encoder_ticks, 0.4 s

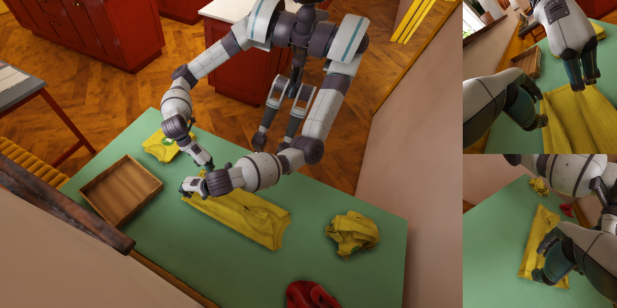R joints 65 42 -42 97 83 -76 -44, 698 -164 80, 1 1 -100, 17 98 1, 41, tips 21 27 153, 30 89 155, 6 89 154. L joints 75 4 -38 65 60 -80 -45, 829 -110 82, 0 0 -100, -18 98 0, 41, tips 21 -28 153, 30 -88 154, 6 -89 154. Torso joints 485. Base. Camera 1123 200 974, -51 -26 -82, -49 87 2
2787,2527,1567,3149,2993,1187,1546,41,21,27,153,30,89,155,6,89,154,2902,2099,1617,2789,2726,1134,1538,41,21,-28,153,30,-88,154,6,-89,154,485,0,0,2048

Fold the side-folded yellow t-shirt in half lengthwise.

2796,2501,1550,3099,3029,1148,1421,41,22,27,153,30,88,155,6,89,154,2936,2038,1598,2660,2758,1142,1401,41,21,-27,153,30,-89,154,6,-89,154,485,0,0,2048
